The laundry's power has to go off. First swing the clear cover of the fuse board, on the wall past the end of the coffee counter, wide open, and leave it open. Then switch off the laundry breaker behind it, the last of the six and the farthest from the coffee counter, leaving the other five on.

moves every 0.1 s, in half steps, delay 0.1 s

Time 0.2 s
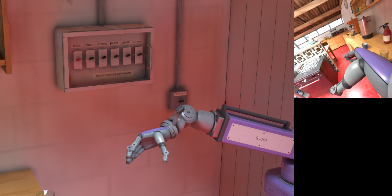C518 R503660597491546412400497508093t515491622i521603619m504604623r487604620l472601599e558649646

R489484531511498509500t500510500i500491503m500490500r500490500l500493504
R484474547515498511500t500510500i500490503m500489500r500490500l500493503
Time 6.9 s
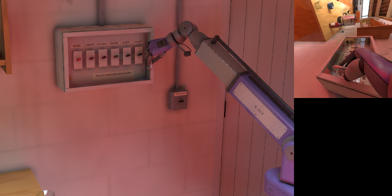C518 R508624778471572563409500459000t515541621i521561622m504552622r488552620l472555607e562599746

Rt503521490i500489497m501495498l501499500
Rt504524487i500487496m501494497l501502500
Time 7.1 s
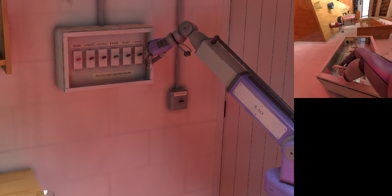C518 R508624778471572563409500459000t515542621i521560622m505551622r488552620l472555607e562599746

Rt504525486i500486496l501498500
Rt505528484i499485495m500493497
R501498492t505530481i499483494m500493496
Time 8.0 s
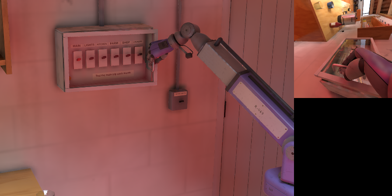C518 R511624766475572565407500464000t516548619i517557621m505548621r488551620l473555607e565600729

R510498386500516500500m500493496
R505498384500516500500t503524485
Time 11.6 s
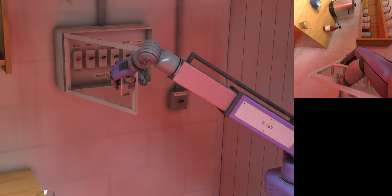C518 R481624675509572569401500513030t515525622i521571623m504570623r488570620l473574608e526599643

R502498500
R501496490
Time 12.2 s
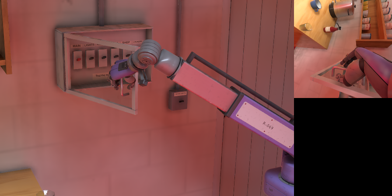C518 R481623668509572569401500513030t515525622i521570623m504570623r488570620l473573608e525598635

R524484436496498504500
R557482453494496503500
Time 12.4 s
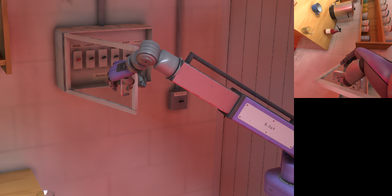C518 R481622660508572569401499513030t515525622i521570623m504570623r488570620l473573608e527596630

R583482471493496505500
R596488507493496505500
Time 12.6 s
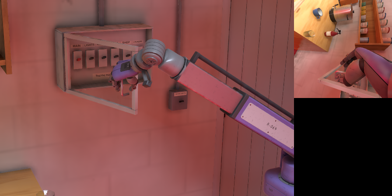C518 R487620656506574567401498511030t515525622i521570623m504570623r488570620l473573608e535595628

R597496537493496505500
R592500567491498505500
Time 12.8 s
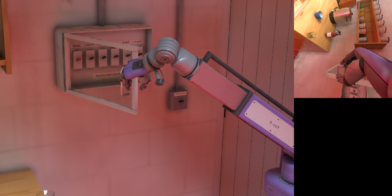C518 R497620657503575566401496509030t515525622i521570623m504570623r488570620l473573608e546596632

R583500580492498503500
R571500583494498503500
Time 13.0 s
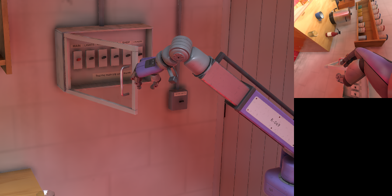C518 R506620664501577563401494509030t515525622i521570623m504570623r488570620l473573608e555596640

R555498575496498504500
R537498556
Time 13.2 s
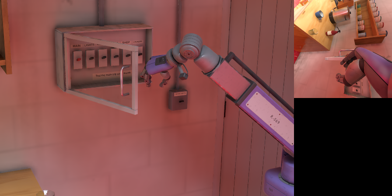C518 R513620672499579562401493508030t515525622i521570623m504570623r488570620l473573608e561597647

R523498536
R510498517500500500500
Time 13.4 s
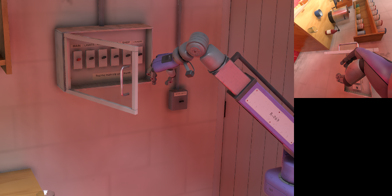C518 R517620677498579561401492507030t515525622i521570623m504570623r488570620l473573608e564597651

hold
R500500502
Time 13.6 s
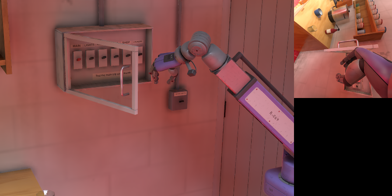C518 R518620678498579561401492507030t515525622i521570623m504570623r488570620l473573608e565597651

hold
hold
hold
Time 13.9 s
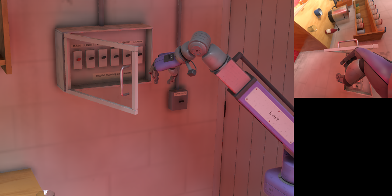C518 R517620678498579561401492507030t515525622i521570623m504570623r488570620l473573608e564597652

hold
R500500500
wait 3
R493498507496498502500
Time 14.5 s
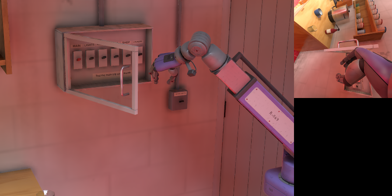C518 R517620678498579561401492507030t515525622i521570623m504570623r488570620l473573608e564597651

R487498515493496505500
R473498528487492511500
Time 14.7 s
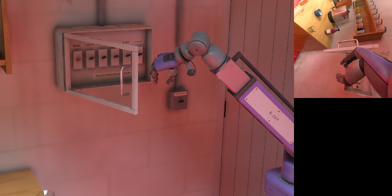C518 R516620679496581559401491506030t515525622i521570623m504570623r488570620l473573608e564597653

R463498535482488516500
R454498538478488518500
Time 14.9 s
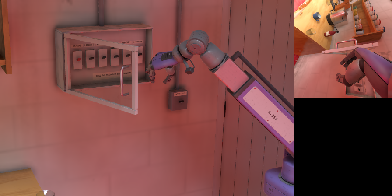C518 R512620682490584554401486503030t515525622i521570623m504570623r488571620l473573608e563597659

R453498534478488518500
R453498528480488516500
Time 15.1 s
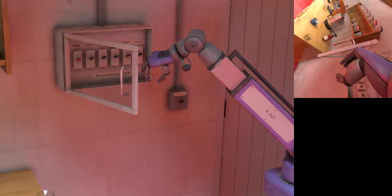C518 R507620686483587547402480500030t515525622i521570623m504570623r488571620l473573608e561597665

R458498518482488516500
R461498506482490516500
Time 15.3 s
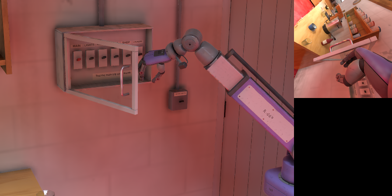C518 R502620687476588540403475498030t515525622i521570623m504570623r488571620l473573608e560598670

R462498497483492514500
R463500487483490514500
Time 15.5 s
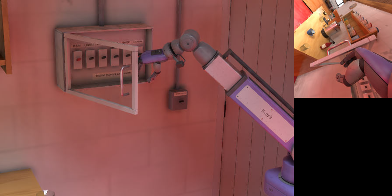C518 R498620687471589534405470497030t515525622i521570623m504570623r488571620l473573608e558598673

R462500478485490513500
R459498466487492513500
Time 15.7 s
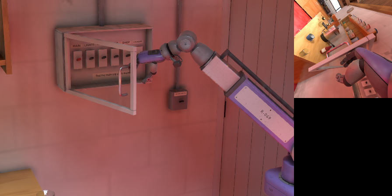C518 R493620685465590528406465495030t515525622i521570623m504570623r488571620l473573608e556600674

R454498458487492513500
R450500453487492511500
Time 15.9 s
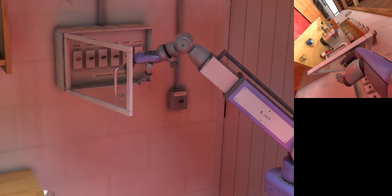C518 R488620680461589522408461494030t515525622i521570623m504570623r488571620l473573608e553601673

R448500451489494509500
R446500449489494509500
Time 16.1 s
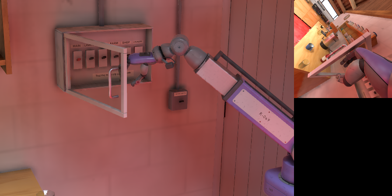C518 R483620675458589518409458494030t515525622i521570623m504570623r488571620l473573608e549601670

R446500453489494509500
R444498457489494509500
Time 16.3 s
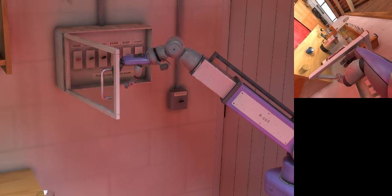C518 R477620670455588514411455493030t515525622i521570623m504570623r488571620l473573608e545602668

R442498458489492511500
R441498462487492511500
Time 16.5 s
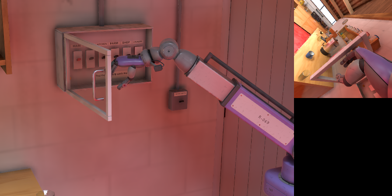C518 R470620665452587509413452493030t515525622i521570623m504570623r488571620l473573608e540603666

R443500467487492511500
R446500473489494509500
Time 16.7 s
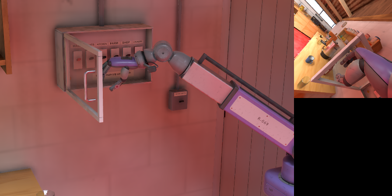C518 R464620661448586504414449493030t515525622i521570623m504570623r488571620l473573608e535604665

R452500477491494509500
R458500480491496507500
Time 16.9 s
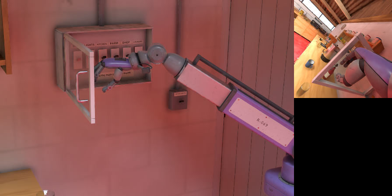C518 R459620658446584500416446493030t515525622i521570623m504570623r488571620l473573608e530605664

R463498485491496507500
R473498489
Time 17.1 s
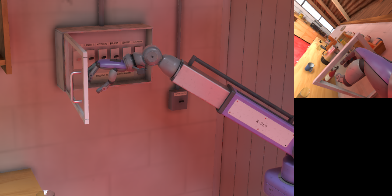C518 R455620656444583497417444494030t515525622i521570623m504570623r488571620l473573608e527606664

R482500494498498504500
hold
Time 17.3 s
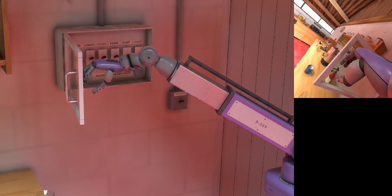C518 R452620656443582496418443494030t515525622i521570623m504570623r488571620l473573608e525607664

hold
hold
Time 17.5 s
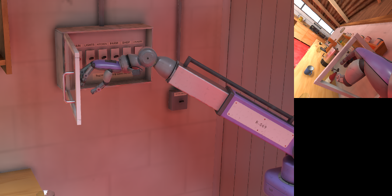C518 R452620656443582496418443493030t515525622i521570623m504570623r488571620l473573608e525607664

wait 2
R502496500
hold
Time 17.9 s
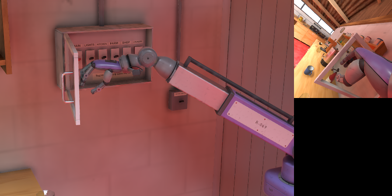C518 R452620656443582496418443493030t515525622i521570623m504570623r488571620l473573608e525607664

hold
hold
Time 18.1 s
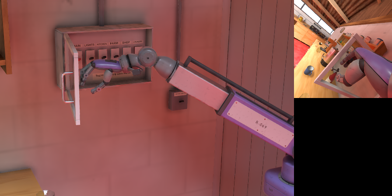C518 R452620655443582496418443493030t515525622i521570623m504570623r488571620l473573608e525607663

R509498511500504500500
R516496522500510500500
R526494541500518502500
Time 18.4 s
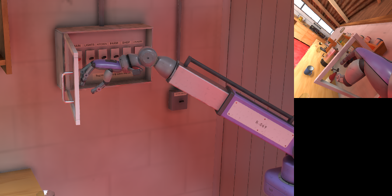C518 R453620657443582497418443495030t515525622i521570623m504570623r488571620l473573608e527607664

R535492555500524502500
R544492570502530502500
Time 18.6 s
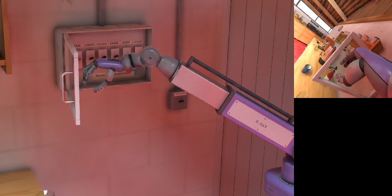C518 R456619661442581501419442501030t515525622i521570623m504570623r488571620l473573608e530607665

R547492581502536500500
R548490585502540500500
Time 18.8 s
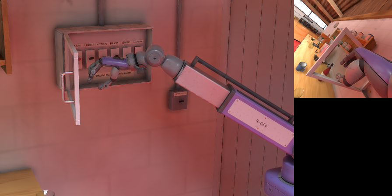C518 R459619667442581505419442507030t515525622i521570623m504570623r488571620l473573608e532607666

R548490587502540502500
R548490587504540502500
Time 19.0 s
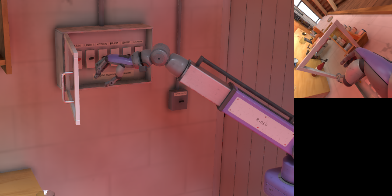C518 R465617678443581515422441521030t515525622i521570623m504570623r488571620l473573608e538606668

R548490589504540500500
R546490589504540500500
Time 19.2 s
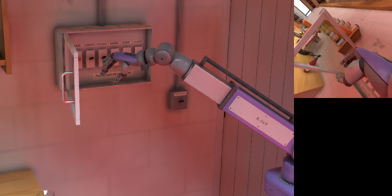C518 R470617687445580524426440531030t515525622i521570623m504570623r488571620l473573608e541606670

R544492590502540502500
R542492592502540502500
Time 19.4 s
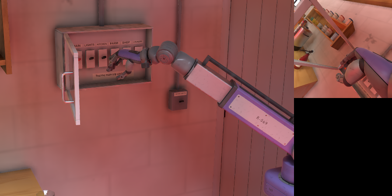C518 R475616697449580532431440540030t515525622i521570623m504570623r488571620l473573608e543606672

R540492592504540500500
R538492592504540500500
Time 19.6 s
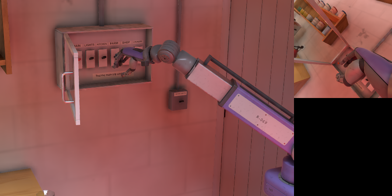C518 R479615706453579539437439549030t515525622i521570623m504570623r488571620l473573608e543606675

R536494594504540502500
R533494595502540502500
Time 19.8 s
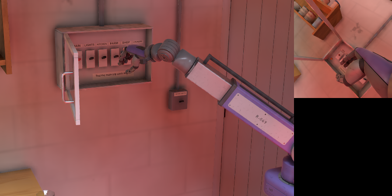C518 R482614714457579544443439555030t515525622i521570623m504570623r488571620l473573608e543606677

R531494597502540500500
R529494597504540500500
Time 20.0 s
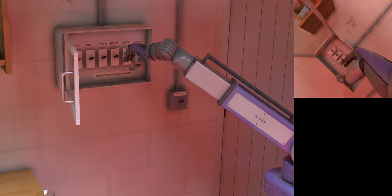C518 R487614726464578551454438563030t515525622i521570623m504570623r488571620l473573608e541605683

R527494597504540500500
R527494599502540502500
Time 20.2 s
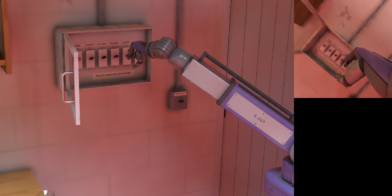C518 R490613736472578556463437568030t515525622i521570623m504570623r488571620l473573608e538605688

R525496599502540502500
R525496601502540500500
